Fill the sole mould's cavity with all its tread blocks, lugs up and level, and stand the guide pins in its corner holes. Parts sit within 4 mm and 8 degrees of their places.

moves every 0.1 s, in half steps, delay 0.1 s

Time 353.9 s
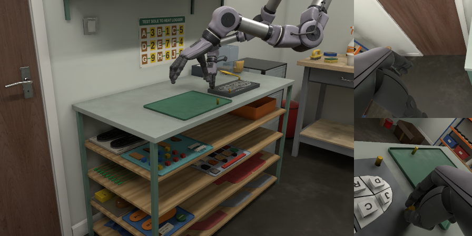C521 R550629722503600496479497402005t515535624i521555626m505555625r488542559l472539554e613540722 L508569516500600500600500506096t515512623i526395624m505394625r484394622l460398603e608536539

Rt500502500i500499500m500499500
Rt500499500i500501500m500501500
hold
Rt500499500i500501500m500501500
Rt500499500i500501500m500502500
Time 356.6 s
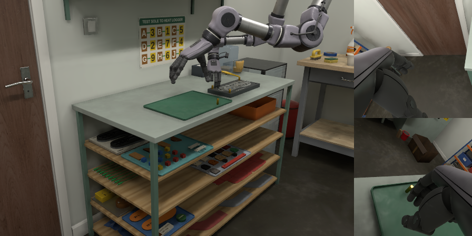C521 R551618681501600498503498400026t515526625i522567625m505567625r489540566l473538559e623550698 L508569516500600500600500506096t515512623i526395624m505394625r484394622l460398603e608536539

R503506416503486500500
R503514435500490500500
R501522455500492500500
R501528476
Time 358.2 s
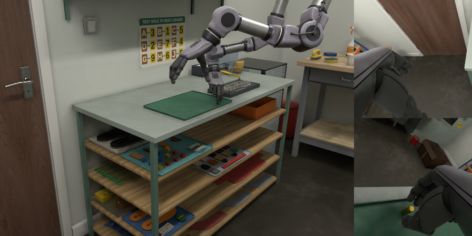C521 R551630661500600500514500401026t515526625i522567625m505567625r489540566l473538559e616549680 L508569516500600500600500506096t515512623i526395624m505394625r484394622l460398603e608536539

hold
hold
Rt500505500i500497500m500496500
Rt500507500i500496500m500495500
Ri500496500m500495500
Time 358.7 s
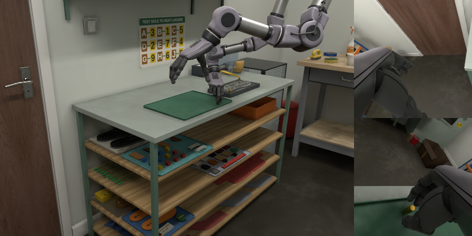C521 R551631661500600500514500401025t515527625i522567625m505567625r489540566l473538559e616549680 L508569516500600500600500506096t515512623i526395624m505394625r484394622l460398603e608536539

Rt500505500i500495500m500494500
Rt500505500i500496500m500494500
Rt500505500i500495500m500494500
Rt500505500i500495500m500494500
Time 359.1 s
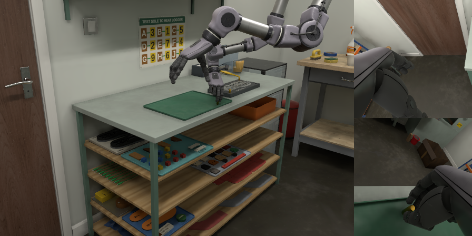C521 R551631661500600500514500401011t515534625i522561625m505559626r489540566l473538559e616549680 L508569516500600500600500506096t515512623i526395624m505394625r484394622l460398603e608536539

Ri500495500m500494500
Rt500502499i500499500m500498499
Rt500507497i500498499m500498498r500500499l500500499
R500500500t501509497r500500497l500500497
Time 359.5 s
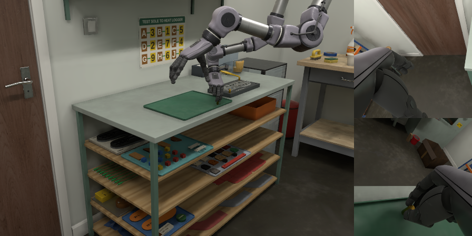C521 R551631661500600500514500401005t515536625i521558626m505555626r489540566l473538559e616549680 L508569516500600500600500506096t515512623i526395624m505394625r484394622l460398603e608536539

R500496500i500497499m500497498
R500490500i500496499r500500497
R500484500t500506499m500496499r500500497l500500498
R500474500
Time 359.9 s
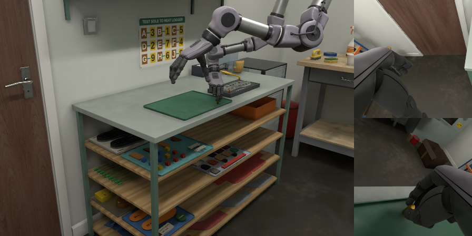C521 R551630661500600500514500401004t515538624i521559626m505555625r489540563l473538557e616549680 L508569516500600500600500506096t515512623i526395624m505394625r484394622l460398603e608536539

R500460500
R500452500t501507498r500501498l500501498
R500448500
R500460500
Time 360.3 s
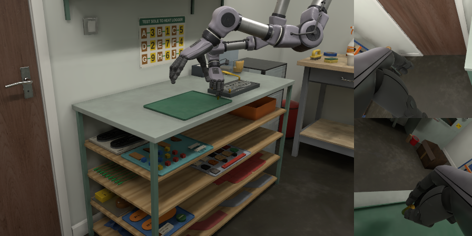C521 R551623661500600500514500401004t515538625i521558626m505555626r489540560l473538555e620550680 L508569516500600500600500506096t515512623i526395624m505394625r484394622l460398603e608536539

R500480500
hold
hold
R500500500
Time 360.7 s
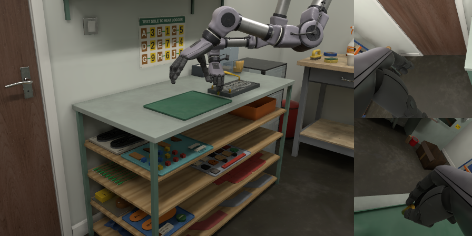C521 R551618661500600500514500401004t515538625i521558626m505555626r488541559l473539553e621550679 L508569516500600500600500506096t515512623i526395624m505394625r484394622l460398603e608536539

R506498508500502500500
R518498524498506501500
R532498544500510500500
R545496559500512500500
R552494571499514498500
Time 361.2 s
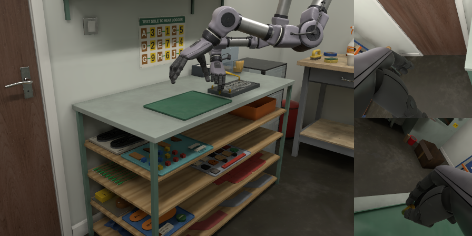C521 R554617666500600500511500401004t515538625i521558626m505555626r488541559l473539553e626551683 L508569516500600500600500506096t515512623i526395624m505394625r484394622l460398603e608536539

R561494582499516498500
R564494588499518498500
R567494588497518500500
R564496588497518500500
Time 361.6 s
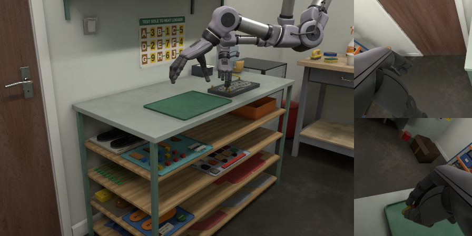C521 R566616682500600500499500400004t515538625i521558626m505555626r488541559l473539553e641550701 L508569516500600500600500506096t515512623i526395624m505394625r484394622l460398603e608536539

R566496591500518500500
R565498589500518500500
R567500588499518498500
R565500589497518500500
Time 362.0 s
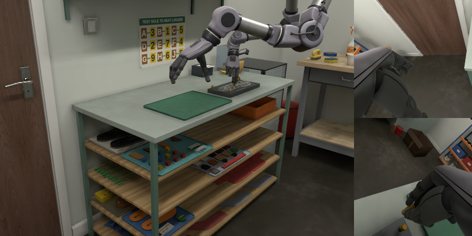C521 R580615699500600499486499401004t515538625i521558626m505555626r488541559l473539553e655540724 L508569516500600500600500506096t515512623i526395624m505394625r484394622l460398603e608536539

R566500591498518501500
R566500591500518500500
R567500588499518498500
R567500588499518498500
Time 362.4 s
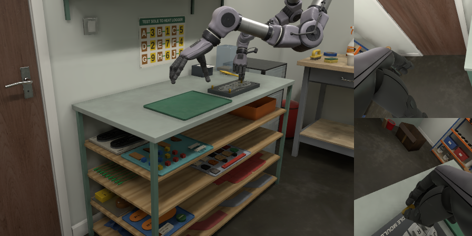C521 R593615717500600498474499403004t515538625i521558626m505555626r488541559l473539553e663522745 L508569516500600500600500506096t515512623i526395624m505394625r484394622l460398603e608536539

R566502591500518500500
R568502589498518501500
R568500589497518500500
R564500588499518498500
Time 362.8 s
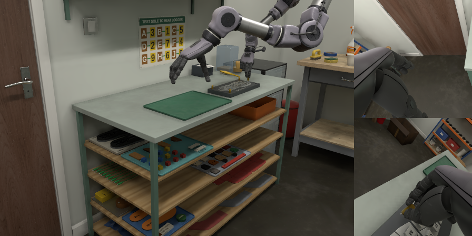C521 R607615735500600498462498408004t515538625i521558626m505555626r488541559l473539553e661502760 L508569516500600500600500506096t515512623i526395624m505394625r484394622l460398603e608536539

R557500580499518498500
R554508570499516498500
R546516561498514501500
R532528541498510501500
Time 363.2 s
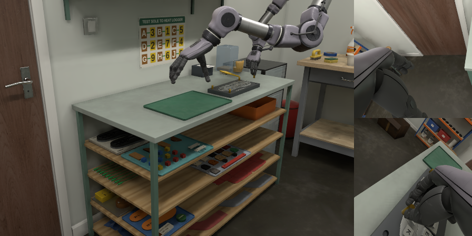C521 R619616753500600497450498413004t515538625i521558626m505555626r488541559l473539553e658494764 L508569516500600500600500506096t515512623i526395624m505394625r484394622l460398603e608536539

R515538521
R505542506
R502536499
R500522500
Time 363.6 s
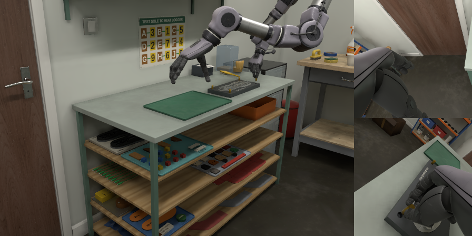C521 R623623758499600496447496415004t515538625i521558626m505555626r488541559l473539553e661504759 L508569516500600500600500506096t515512623i526395624m505394625r484394622l460398603e608536539

R500510500
R500502500502500499500
hold
hold
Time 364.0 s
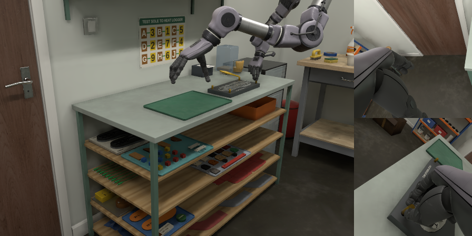C521 R624626758500600497447497415004t515538625i521558626m505555626r488541559l473539553e662507757 L508569516500600500600500506096t515512623i526395624m505394625r484394622l460398603e608536539

hold
R500502497
hold
R500504497
R500504500t501506498i500495498m500497498
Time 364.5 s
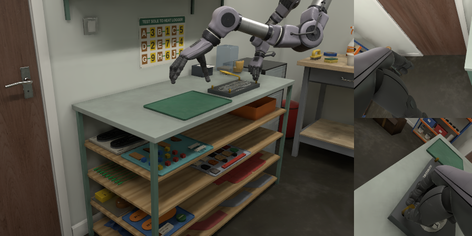C521 R624626758500600497447497415004t515538625i521558626m505555626r488541559l473539553e662507757 L508569516500600500600500506096t515512623i526395624m505394625r484394622l460398603e608536539

R500506500
R502508499500498500500
hold
Rm500499500
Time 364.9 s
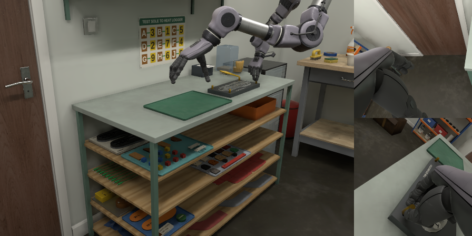C521 R624627758500600497447497415004t515537625i521557625m505554625r488541559l473539553e662508756 L508569516500600500600500506096t515512623i526395624m505394625r484394622l460398603e608536539

hold
hold
R500500500
R500498500
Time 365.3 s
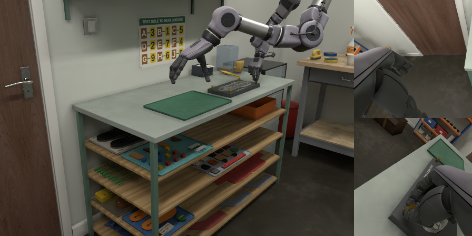C521 R624627758500600497447497415004t515537625i521558625m505554625r488541559l473539553e662509756 L508569516500600500600500506096t515512623i526395624m505394625r484394622l460398603e608536539

R500496500
R501494502
hold
R500498500
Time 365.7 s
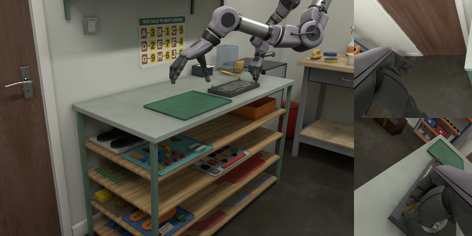C521 R624626758500600497447497415004t515537625i521558625m505554625r488541559l473539553e662508757 L508569516500600500600500506096t515512623i526395624m505394625r484394622l460398603e608536539

hold
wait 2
R500502500
R502504499497500500500
R500504497
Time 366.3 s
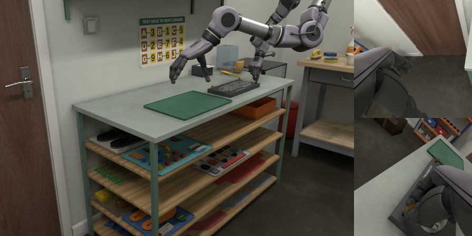C521 R624626758500600497447497415004t515537625i521558625m505554625r488541559l473539553e662508757 L508569516500600500600500506096t515512623i526395624m505394625r484394622l460398603e608536539

R500504500
R500506500
R500508500
hold
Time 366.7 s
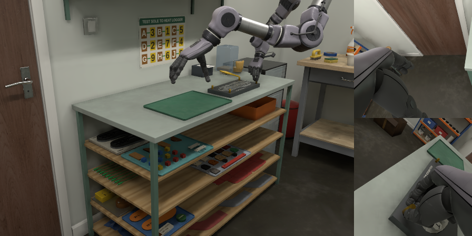C521 R624627758500600496447496415004t515537625i521558625m505554625r488541559l473539553e661509756 L508569516500600500600500506096t515512623i526395624m505394625r484394622l460398603e608536539

hold
hold
R500500500
R500496500
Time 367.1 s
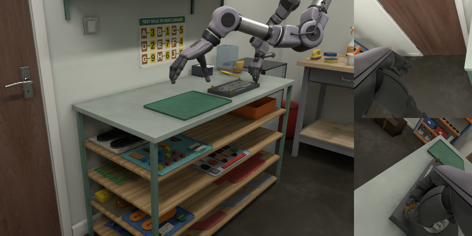C521 R624627758500600496448496415004t515537625i521558625m505554625r488541559l473539553e661510755 L508569516500600500600500506096t515512623i526395624m505394625r484394622l460398603e608536539

R500494500
R500494500
hold
hold
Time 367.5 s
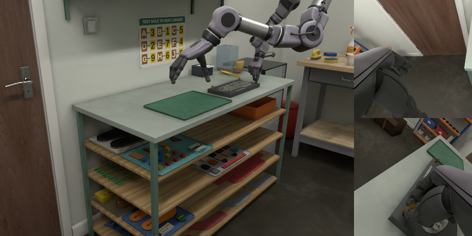C521 R624626758500600496447496415004t515537625i521558625m505555625r488541559l473539553e662509756 L508569516500600500600500506096t515512623i526395624m505394625r484394622l460398603e608536539

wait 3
R500502500
R501504502503502500500
R501504502
R500504500
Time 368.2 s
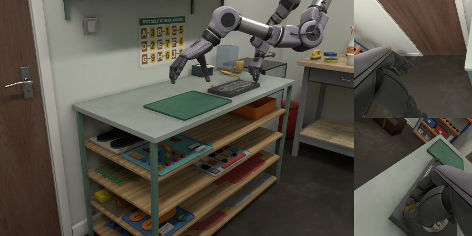C521 R624627758500600497447497415004t515537625i521558625m505555625r488541559l473539553e662509756 L508569516500600500600500506096t515512623i526395624m505394625r484394622l460398603e608536539

R500506500
R500506500
R500506500
hold
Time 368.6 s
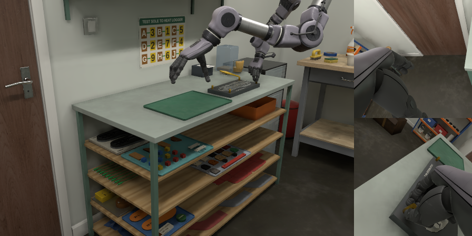C521 R624627758500600497447497415004t515538625i521558625m505554625r488541559l473539553e662509756 L508569516500600500600500506096t515512623i526395624m505394625r484394622l460398603e608536539

hold
hold
R502500499
R502496499
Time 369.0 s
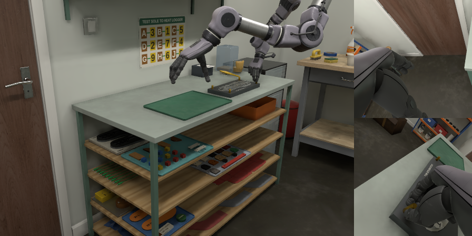C521 R624628758500600497447497415004t515538625i521558625m505554625r488541559l473539553e662510755 L508569516500600500600500506096t515512623i526395624m505394625r484394622l460398603e608536539

R500494497
R499494498
R500496500
hold
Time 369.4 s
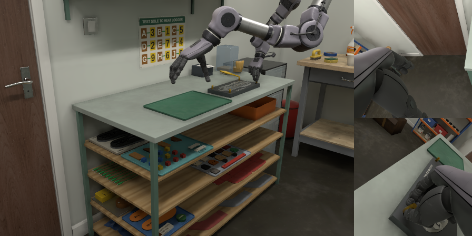C521 R624627758500600497447497415004t515538625i521558625m505554625r488541559l473539553e662508756 L508569516500600500600500506096t515512623i526395624m505394625r484394622l460398603e608536539

hold
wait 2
R497500503
R495500504
R494500505
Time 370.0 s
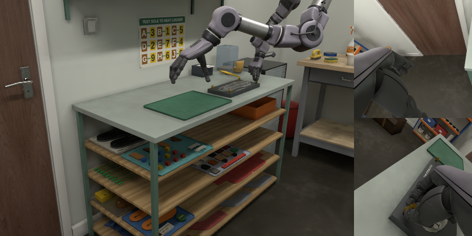C521 R624627758500600497447497415004t515538625i521558625m505554625r488541559l473539553e662508756 L508569516500600500600500506096t515512623i526395624m505394625r484394622l460398603e608536539

hold
hold
R498500501
hold
